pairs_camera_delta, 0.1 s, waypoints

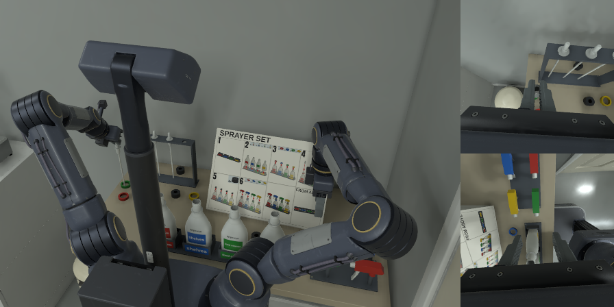R 240 139 1122, 1 82 57, -20 56 -80, 52. L -416 -45 1515, 16 27 95, 97 13 -21, 8. Base. Camera 1891, -1 -82 -57

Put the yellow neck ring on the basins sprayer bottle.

R: position x=+0 y=+0 z=+0 rotation rx=-0.2 ry=+0.6 rz=+0.6 | L: position x=+0 y=-4 z=-2 rotation rx=-0.2 ry=+0.0 rz=+0.0 grip=-8 | base forward=+0 left=+0 turn_left=+0.0
